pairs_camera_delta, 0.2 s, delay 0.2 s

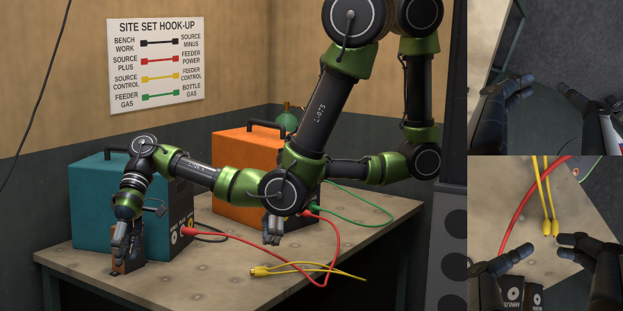R 90 238 1681, -21 97 11, 17 15 -97, 31, tips 0 -24 130, 12 24 130, -12 24 130. L -242 223 1367, -13 99 11, -20 8 -98, 35, tips 0 26 145, 12 -25 146, -12 -26 147. Base. Camera 712, 0 -97 -24

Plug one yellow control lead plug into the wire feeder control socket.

R: position x=-6 y=+30 z=+1 rotation rx=-0.2 ry=-2.8 rz=+0.7 grip=+1 thumb thumb_x=+0 thumb_y=+0 thumb_z=+0 index index_x=+0 index_y=+0 index_z=+0 middle middle_x=+0 middle_y=+0 middle_z=+0 | L: position x=+0 y=+0 z=+0 grip=-1 index index_x=+0 index_y=+0 index_z=+0 middle middle_x=+0 middle_y=+1 middle_z=+0 | base forward=+0 left=+0 turn_left=+0.0
